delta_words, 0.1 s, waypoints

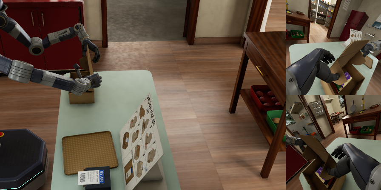R -262 1137 1641, -35 54 76, 89 -5 45, 46, tips 15 16 125, 21 77 126, 4 78 125, -12 78 122, -28 80 109. L -288 1138 1845, -14 54 -83, -98 5 19, 46, tips 14 -16 124, 21 -77 125, 4 -78 125, -12 -78 122, -28 -80 109. Base. Camera 2054, 2 60 80, 100 -4 0

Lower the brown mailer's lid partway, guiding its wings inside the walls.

R left 34 down 19 away 5 tipaway 1 ccw 2 tipright 14 close 1t501500499i500500500m500500501r500500500l500498501 L left 31 down 18 near 16 tipaway 2 cw 3 tipright 14 close 1t502500500i500500500m500499500r500499500l500500500 B500500500
